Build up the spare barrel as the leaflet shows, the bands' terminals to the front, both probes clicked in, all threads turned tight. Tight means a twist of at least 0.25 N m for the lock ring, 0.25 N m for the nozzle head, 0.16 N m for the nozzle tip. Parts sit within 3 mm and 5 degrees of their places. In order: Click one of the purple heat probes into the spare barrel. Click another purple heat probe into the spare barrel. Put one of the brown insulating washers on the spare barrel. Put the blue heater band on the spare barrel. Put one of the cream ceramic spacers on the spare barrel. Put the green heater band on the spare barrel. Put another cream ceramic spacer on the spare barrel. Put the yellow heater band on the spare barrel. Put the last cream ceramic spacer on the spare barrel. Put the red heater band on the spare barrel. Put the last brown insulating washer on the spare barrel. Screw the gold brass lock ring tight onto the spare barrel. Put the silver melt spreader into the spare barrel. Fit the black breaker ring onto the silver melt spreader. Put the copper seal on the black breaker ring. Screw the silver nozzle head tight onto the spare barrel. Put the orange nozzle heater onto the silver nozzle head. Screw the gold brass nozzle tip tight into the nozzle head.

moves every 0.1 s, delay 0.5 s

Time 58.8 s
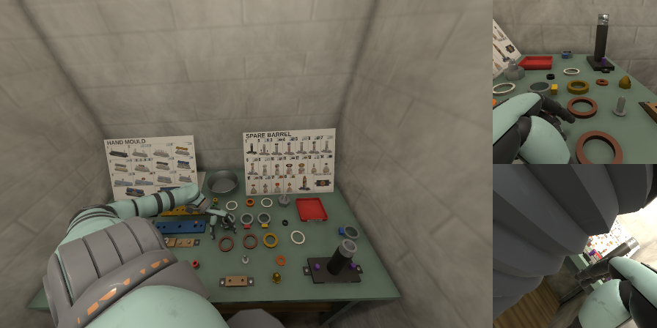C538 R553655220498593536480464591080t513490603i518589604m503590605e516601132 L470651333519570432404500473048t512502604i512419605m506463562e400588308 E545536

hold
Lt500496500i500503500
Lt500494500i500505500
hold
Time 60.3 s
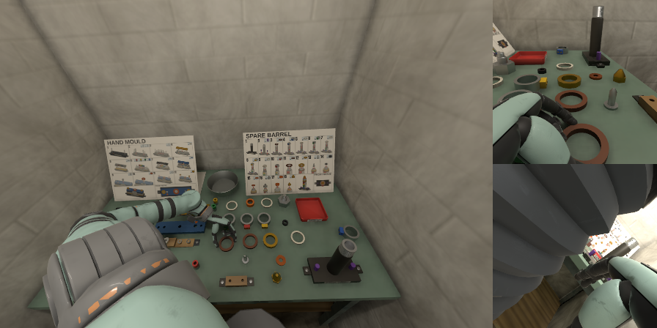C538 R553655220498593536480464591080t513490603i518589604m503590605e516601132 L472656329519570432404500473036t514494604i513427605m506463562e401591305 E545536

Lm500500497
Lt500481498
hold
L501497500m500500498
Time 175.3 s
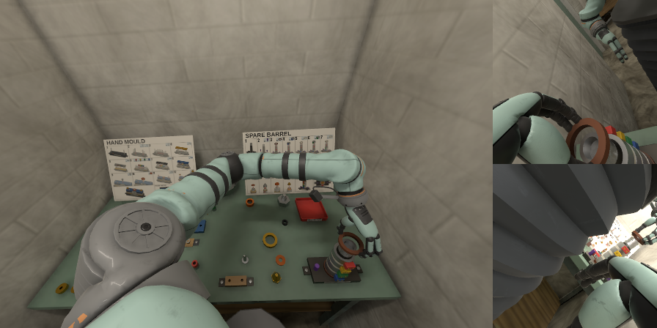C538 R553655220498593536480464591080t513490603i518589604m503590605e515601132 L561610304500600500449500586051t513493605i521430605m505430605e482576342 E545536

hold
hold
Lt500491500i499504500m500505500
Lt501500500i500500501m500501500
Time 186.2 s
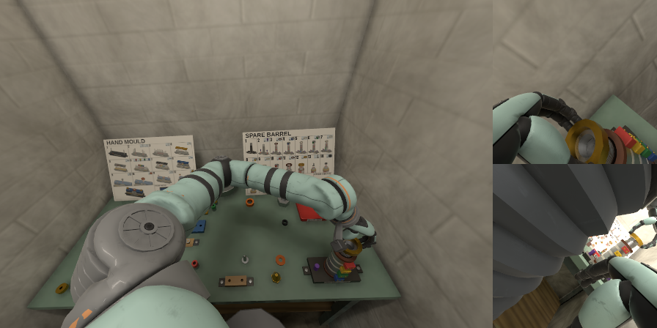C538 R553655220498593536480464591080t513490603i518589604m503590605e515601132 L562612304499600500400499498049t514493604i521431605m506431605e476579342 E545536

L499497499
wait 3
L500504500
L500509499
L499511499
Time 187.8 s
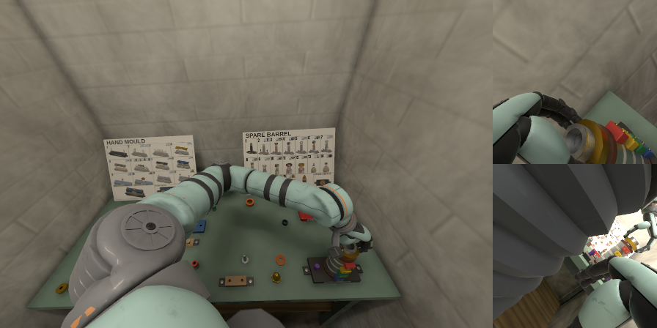C538 R553655220498593536480464591080t513490603i518589604m503590605e516601132 L562617304499600501400499498049t513493604i520431605m506431605e475583341 E545536

L499497499499532499500
hold
hold
L499498499500500500500
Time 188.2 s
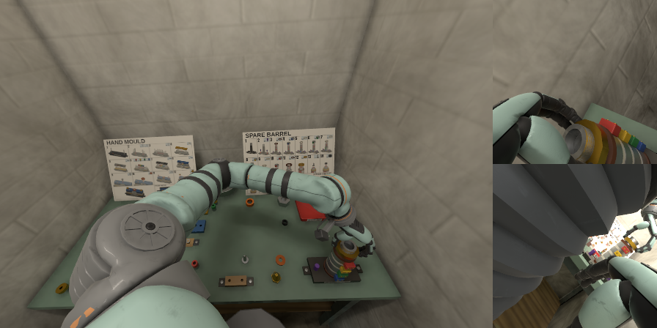C538 R553655220498593536480464591080t513490603i518589604m503590605e515601132 L561617304499600501409498541049t513493604i520431605m506431605e474581342 E545536

hold
hold
L500498498t500487499i499506500m500507499
L503498498t500496500i500502500m500502500
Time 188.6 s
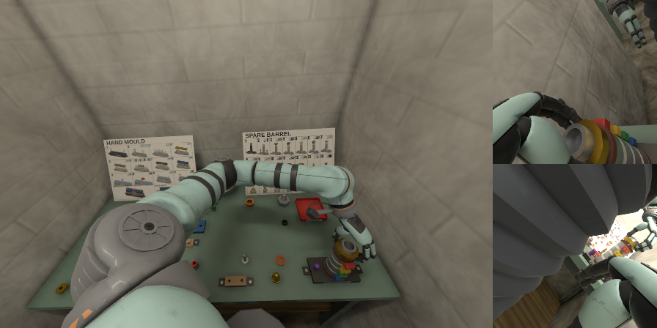C538 R553655220498593536480464591080t513490603i518589604m503590605e515601132 L561617304500600500431500573049t513493604i521431605m506431605e477580342 E545536

L512499500t500501500i500499500m500499500
L521499501i500498500m500498500
L526499496t499498500i500496500m500496500
L526499488t500497500i500496500m500496500
L522499479t502499500i500493500m500493500
L515498473501500500500t504503500i500491500m500491500
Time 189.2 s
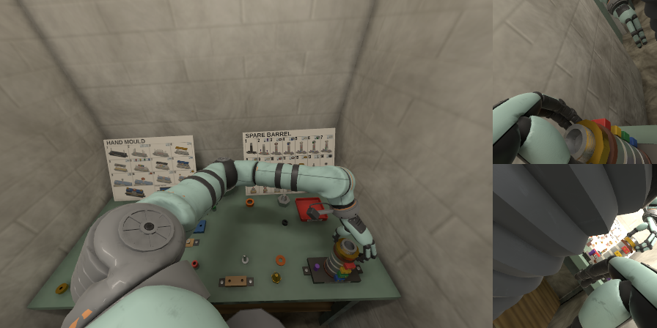C538 R553655220498593536480464591080t513490603i518589604m503590605e516601132 L562618304500600500431500573050t514495604i520432605m506432605e479580341 E545536

L504498469t504504501
L494498469t504504501
L481499480
L472499493t501499500
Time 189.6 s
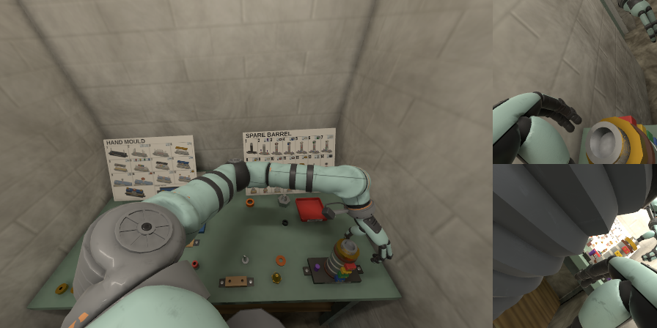C538 R553655220498593536480464591080t513490603i518589604m503590605e515601132 L572618303500600500432500573058t510500604i520429605m506429605e488580338 E545536

L471499505
L475499514t499501499
L482499520t497505498
L490499523t495506498
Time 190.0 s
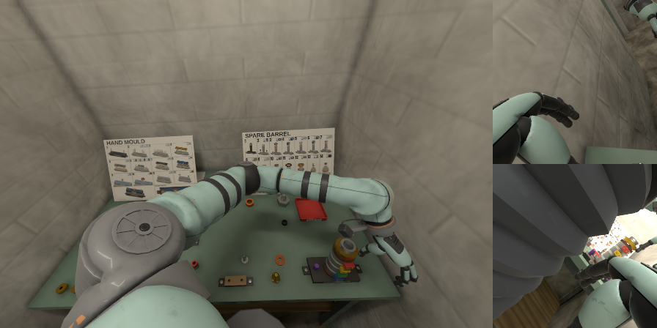C538 R553655220498593537480464591080t513490603i518589604m503590605e515601132 L575618291500600501432499573070t513502605i520420605m506421605e493580336 E545536

L500499525t494506498
L508499524t492505499e500501500
L517499517t492502500
L522499509t493499500
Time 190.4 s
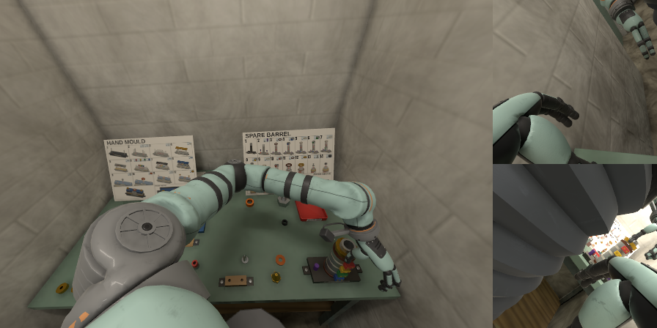C538 R553655221498593537480464591080t513490603i518589604m503590605e515601133 L564618291500600501431499573064t517496605i520420605m506420605e484581340 E545536

L524499500t494497500
L523499491t497495501
L519498483t500495501
L513498478t503495501
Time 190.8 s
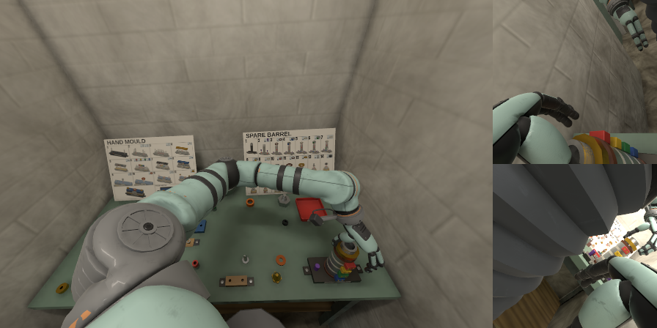C538 R553655220498593536480464591080t513490603i518589604m503590605e516601132 L563618301500600501431499573072t515505603i520420605m506420605e480580341 E545536

L504498473t504496501
L495499471t504498501
L482499480t504500500
L472498492
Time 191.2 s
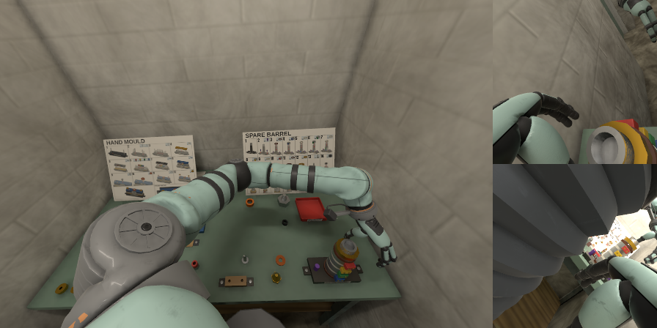C538 R553655220498593536480464591080t513490603i518589604m503590605e515601132 L572618302499600501432499573072t507505603i520420605m506420605e488580338 E545536

L471498504
L476499514t501502500
L483499521t499506500
L490500524t497507499
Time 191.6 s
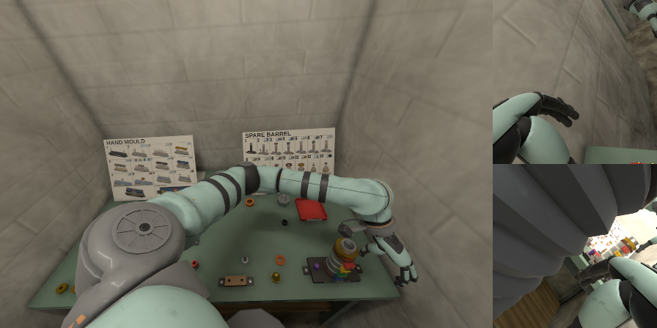C538 R553655220498593536480464591080t513490603i518589604m503590605e515601132 L575618291500600501432499573067t510500604i520420605m506420605e494580336 E545536

L499500525t495507499
L508499524t493505499
L517499518t492502499
L522499510t492499500
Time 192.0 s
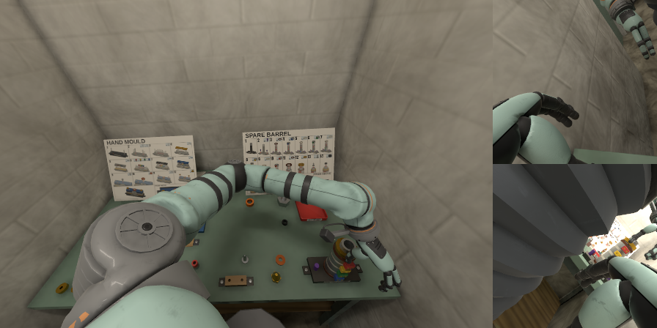C538 R553655220498593537480464591080t513490603i518589604m503590605e515601132 L564618291500600501431499573063t516496605i520420605m506420605e484581340 E545536

L523498500t495496500
L522498491t497495501
L519498484t500494501
L514498478t503495501
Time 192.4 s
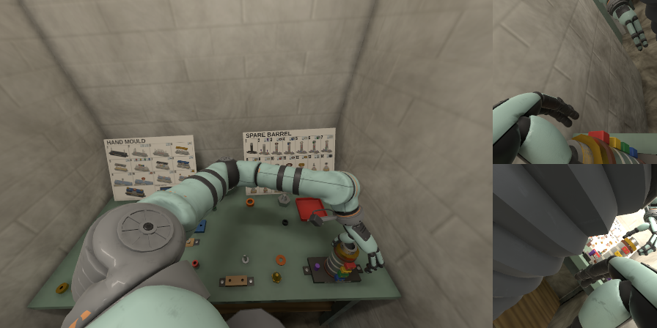C538 R553655220498593536480464591080t513490603i518589604m503590605e516601132 L563618301500600501431499573073t516505604i520420605m506420605e480580341 E545536

L505498472t505495501
L495499470t505497501
L482499480t504499500
L472498493t502501500
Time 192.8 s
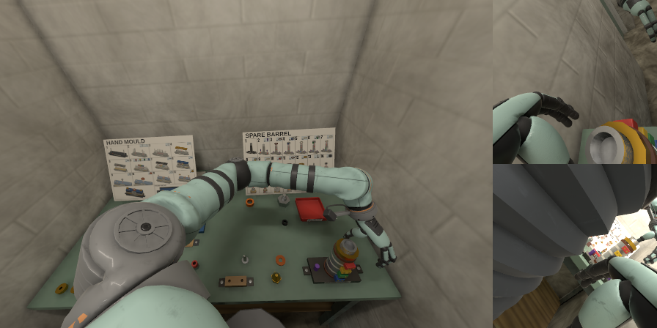C538 R553655220498593536480464591080t513490603i518589604m503590605e515601132 L572618302499600501432499573072t507505603i520420605m506420605e488579338 E545536

L471498505
L476499513
L483500520t499506499
L490500524t497507499e483501505
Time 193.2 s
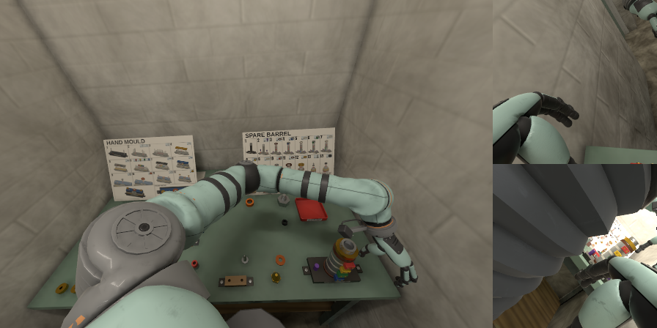C538 R553655220498593536480464591080t513490603i518589604m503590605e515601132 L575618291500600501432499573067t511500604i520420605m506420605e494580336 E545536

L499499526t495508499
L507499524t493506499
L507499514t492502499
Lt493499500
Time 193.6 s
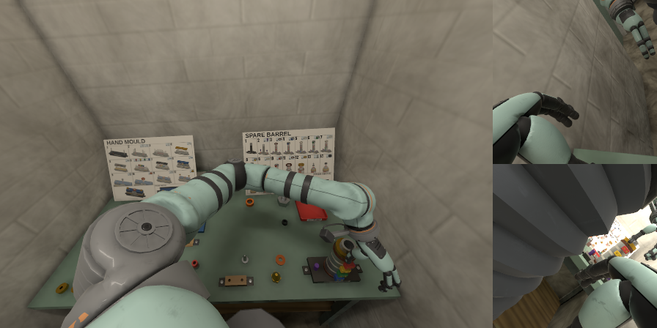C538 R553655221498593537480464591080t513490603i518589604m503590605e515601133 L564618291500600501431499573063t516496605i520420605m506420605e484580340 E545536

Lt496498500
Lt498497501
L501498500t499496501
L509498504t500495501
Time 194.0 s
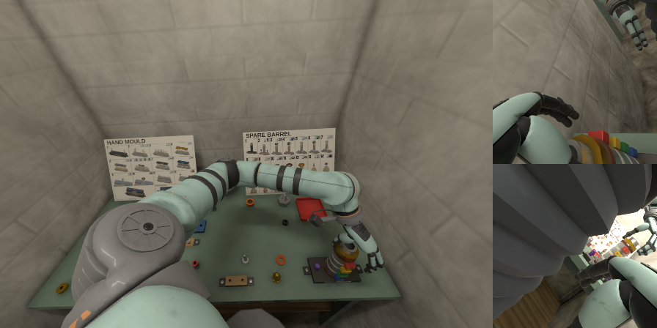C538 R553655220498593536480464591080t513490603i518589604m503590605e516601132 L563618301500600501431499573073t516505604i520420605m506420605e480580341 E545536

L518499505t501494501
L523499499t501493501
L523499491t501492501
L519499483t502492501
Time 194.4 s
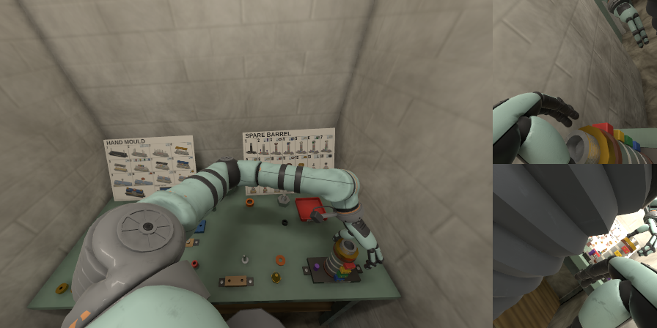C538 R553655220498593536480464591080t513490603i518589604m503590605e515601132 L563618302500600501431499573073t510506603i520420605m506420605e480580341 E545536

L513498476t504492501
L505498471t505494501
L495499470t504498501
L481499480t501503500
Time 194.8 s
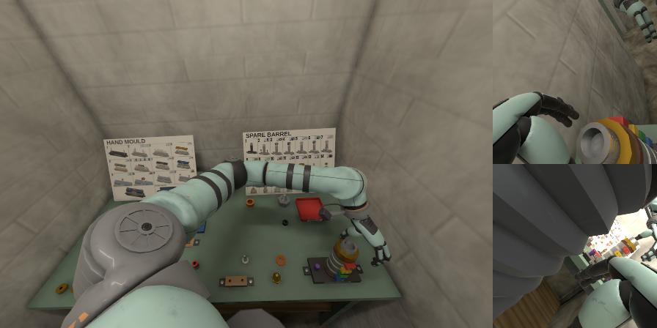C538 R553655220498593536480464591080t513490603i518589604m503590605e516601132 L570618303499600501432499573073t510505604i520420605m506420605e486579339 E545536

L472499493
L471498505t500504499
L476498513
L483499520t499506499
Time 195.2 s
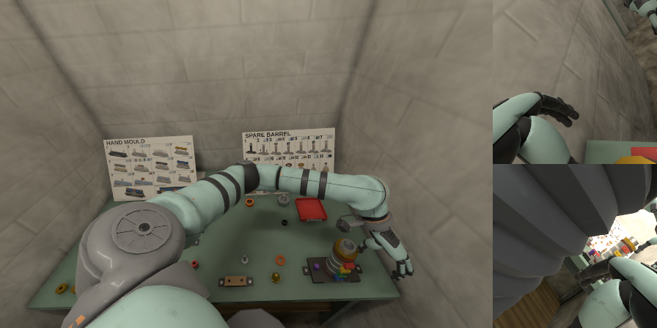C538 R553655220498593536480464591080t513490603i518589604m503590605e515601132 L576619294499600501432499573064t512497605i520420605m506420605e493579336 E545536

L490499524t496507499
L499499525t494507499
L508499524t492506499
L516499518t491502499
